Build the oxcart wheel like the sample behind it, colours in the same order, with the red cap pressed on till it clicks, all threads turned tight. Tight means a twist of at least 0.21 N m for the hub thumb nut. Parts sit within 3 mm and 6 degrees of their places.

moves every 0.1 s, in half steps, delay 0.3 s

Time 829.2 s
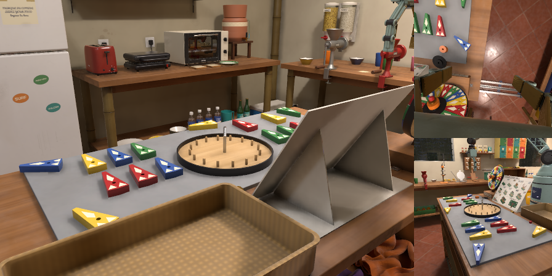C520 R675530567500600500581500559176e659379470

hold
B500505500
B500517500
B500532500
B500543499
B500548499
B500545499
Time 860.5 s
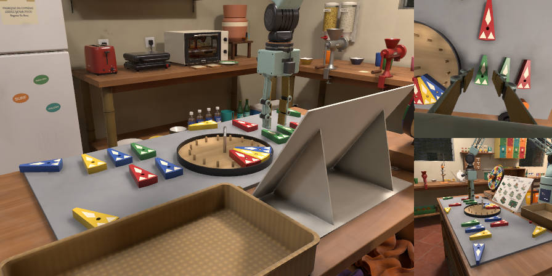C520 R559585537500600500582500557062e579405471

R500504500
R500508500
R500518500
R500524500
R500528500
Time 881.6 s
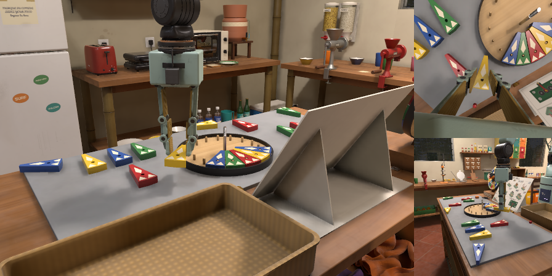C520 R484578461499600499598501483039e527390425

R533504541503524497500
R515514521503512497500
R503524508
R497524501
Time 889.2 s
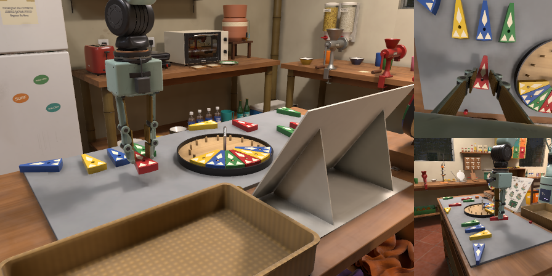C520 R457582462499600501586500551039e512401421

R565498543499572497500
R563500542501572498500
R563502542501574498500
R565500543501574498500
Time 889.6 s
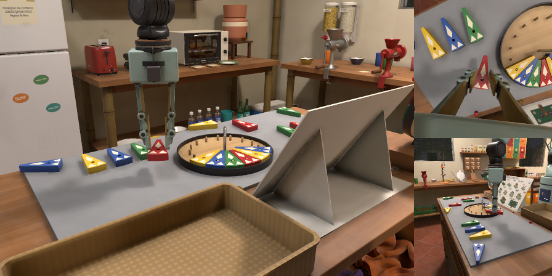C520 R469578470499600500600501505039e521396426

R563500542501572498500
R558500538501566498500
R551500535501558498500
R537500526501544498500
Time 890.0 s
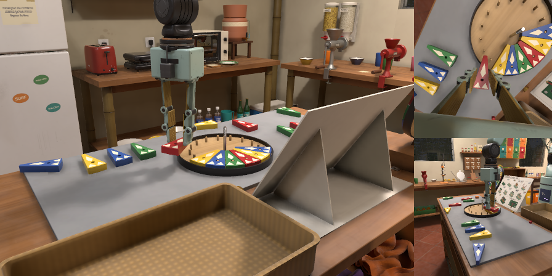C520 R483578479499600500587501450039e529395433

R522504515501526498500
R510514506501512496500
R503524503
R500522500
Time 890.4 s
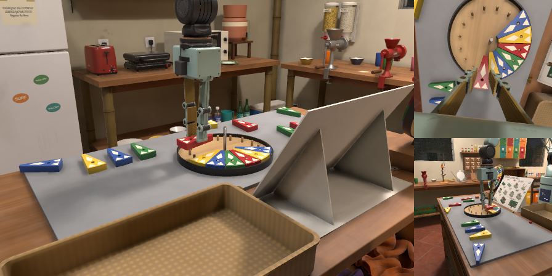C520 R493578487499600500558501418039e536394439

R500516500
hold
hold
hold
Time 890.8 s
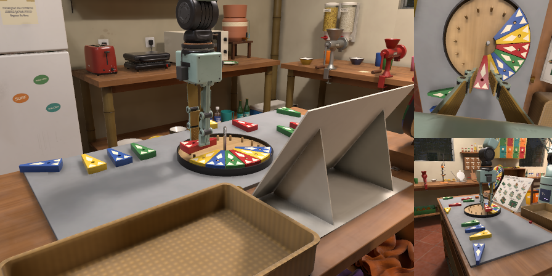C520 R495582488500600500553500415039e534397441

hold
hold
R500502500
R500504500
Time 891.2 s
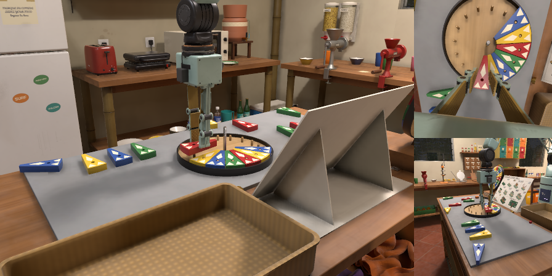C520 R495583488500600500553500415039e534397441

R500508500
R500512500
R500516500
R500518500
R500516500
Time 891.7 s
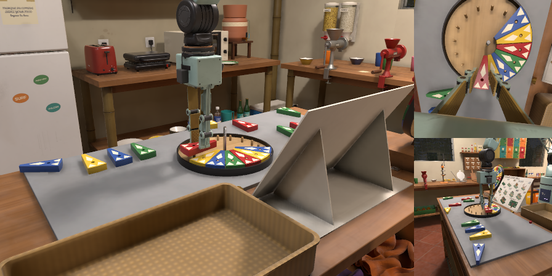C520 R495584488500600500553500415039e534398441

R500514500
R500510500
hold
hold
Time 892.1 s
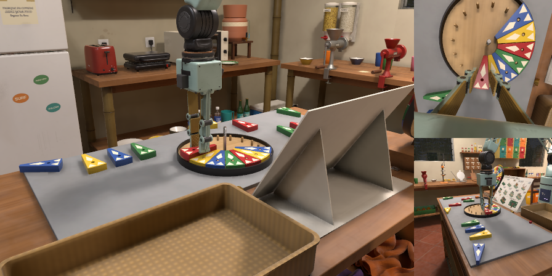C520 R495588488500600500553500415039e533401443

R500500500
hold
hold
R500500500500500500523
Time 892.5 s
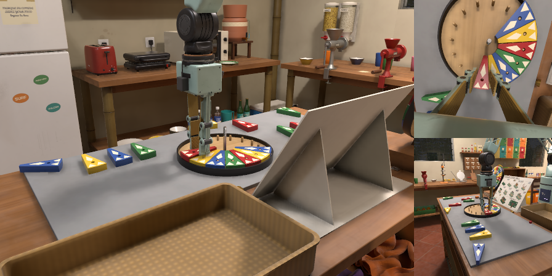C520 R495589488500600500553500415039e532402443

hold
hold
hold
hold
hold
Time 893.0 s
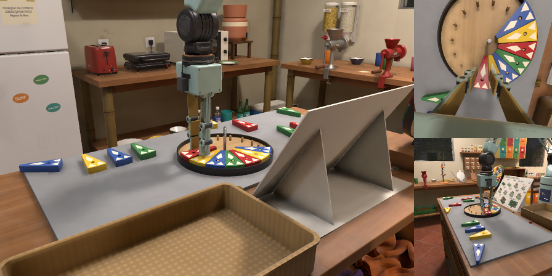C520 R495589488500600500553500415047e532402443

R500498500
R500490500
R500480500
R497468501500496500500
R490462503500490500500
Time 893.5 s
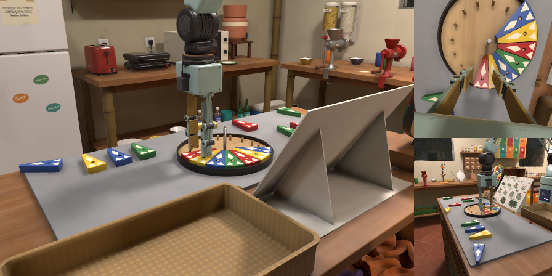C520 R495589488500600500553500415062e532402443

R473472509498474499500
R457486515498458499500
R442500520500442500500
R431500522500432500500
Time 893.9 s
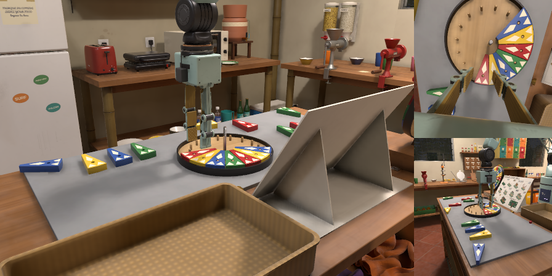C520 R493582488500600501558501419062e534398441

R424502523500426500500
R425504526501426503500
R428500525501426503500
R425500526501426503500
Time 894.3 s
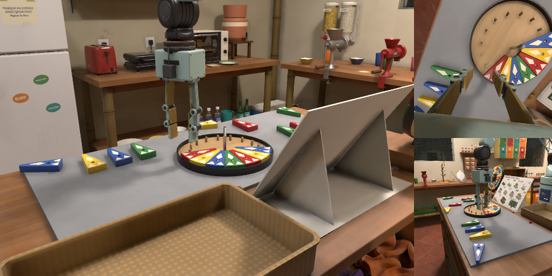C520 R480581493501600499588499453062e529402440

R425502526501426503500
R426502524503426503500
R431500522503432503500
R438504520501438503500
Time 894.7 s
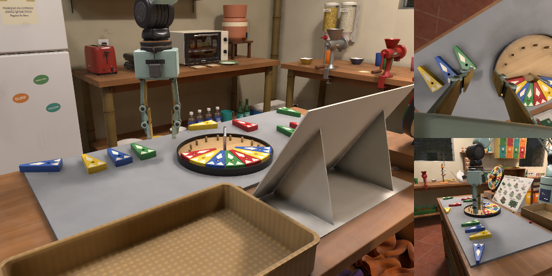C520 R464581498501600499600499508062e521410441

R455512516500454504500
R470520512500470504500
R485520505503486503500
R495516502
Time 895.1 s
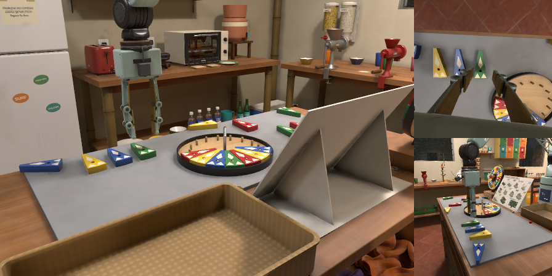C520 R449581503502600499583499555062e514419441

R501508498
hold
R500500500
hold
